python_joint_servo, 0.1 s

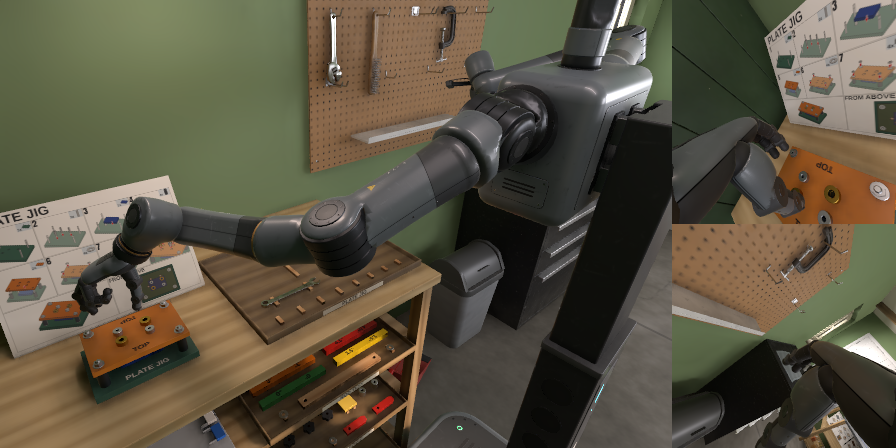R joints 44 104 -55 133 44 -98 105, 476 -469 352, -6 -36 -93, 49 -82 29, 96, tips 17 -13 122, 29 106 123, 6 107 125, -18 107 121. L joints 11 66 -15 67 37 -52 53, 530 713 146, -1 5 -100, -62 -78 -3, 60, tips 17 -8 124, 27 -85 124, 6 -85 125, -13 -40 67. Torso joints 837. Base. Camera -226 828 687, 64 -59 -49, -67 -74 1
right.servo_j([0.761, 1.811, -0.968, 2.317, 0.768, -1.717, 1.824])
right.gripper.move(0.096)
right.move_thumb(0.017, -0.013, 0.122)
right.move_index(0.029, 0.106, 0.123)
right.move_middle(0.006, 0.107, 0.125)
right.move_ring(-0.018, 0.107, 0.121)
left.servo_j([0.198, 1.155, -0.266, 1.166, 0.651, -0.910, 0.924])
left.gripper.move(0.060)
left.move_thumb(0.017, -0.008, 0.124)
left.move_index(0.027, -0.085, 0.124)
left.move_middle(0.006, -0.085, 0.125)
left.move_ring(-0.013, -0.040, 0.067)
torso.move(0.837)
base.move(0.000, 0.000, 0.000)

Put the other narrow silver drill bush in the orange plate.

right.move_index(0.029, 0.106, 0.124)
left.servo_j([0.060, 1.218, -0.180, 1.409, 0.636, -1.028, 1.030])
